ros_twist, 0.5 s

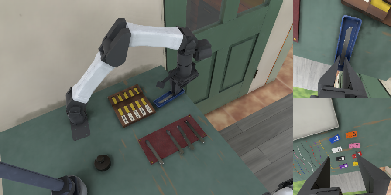R 398 -297 116, -5 -3 -100, -8 100 -2, 75. L 472 263 16, -3 -1 -100, -29 96 0, 16. Camera 230 -302 729, 13 63 -77, 94 -32 -10

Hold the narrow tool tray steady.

right_twist: {linear: {x: 0.000, y: 0.000, z: 0.000}, angular: {x: 0.00, y: 0.00, z: 0.00}}
right_gripper: {position: 0.075}
left_twist: {linear: {x: -0.037, y: 0.004, z: 0.162}, angular: {x: 0.00, y: -0.06, z: 0.00}}
left_gripper: {position: 0.016}
